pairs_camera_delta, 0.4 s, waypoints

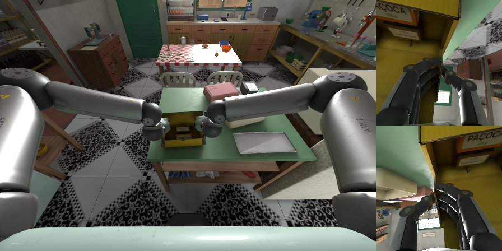R 76 -21 699, -5 -13 99, -100 -1 -5, 0, tips 0 -12 145, 23 2 146, 0 5 145, -23 6 147. L -142 -9 687, -7 -12 99, -99 14 -5, 0, tips 0 9 145, 23 -6 146, 0 -6 147, -23 -7 147. Base. Head 0 49. Camera 661, 0 -66 -75

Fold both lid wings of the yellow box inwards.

R: position x=+3 y=+24 z=+8 rotation rx=+11.0 ry=-0.7 rz=-0.7 thumb thumb_x=+0 thumb_y=+11 thumb_z=-5 index index_x=+0 index_y=-5 index_z=-2 middle middle_x=+0 middle_y=-3 middle_z=-2 ring ring_x=+0 ring_y=-9 ring_z=-4 | L: position x=+1 y=+23 z=+8 rotation rx=+10.7 ry=-0.6 rz=+1.8 thumb thumb_x=+0 thumb_y=-13 thumb_z=-6 index index_x=+0 index_y=+3 index_z=-1 middle middle_x=+0 middle_y=+8 middle_z=-3 ring ring_x=+0 ring_y=+8 ring_z=-3 | base forward=+0 left=+0 turn_left=+0.0 | head pan=+0.1 tilt=+0.0
